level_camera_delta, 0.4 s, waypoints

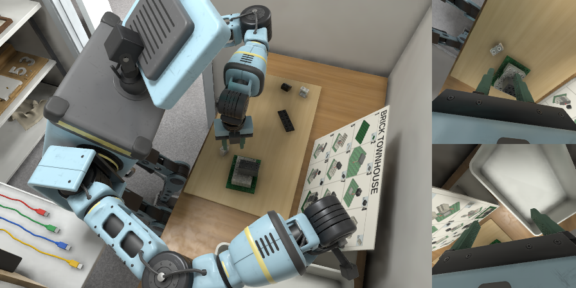R 177 772 183, -1 100 -1, -71 -1 -71, 110. L 19 872 538, 0 100 0, 100 0 8, 43. Base. Camera 986, -4 85 53, 100 4 0

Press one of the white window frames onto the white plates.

R500500500 L476524527501564500500
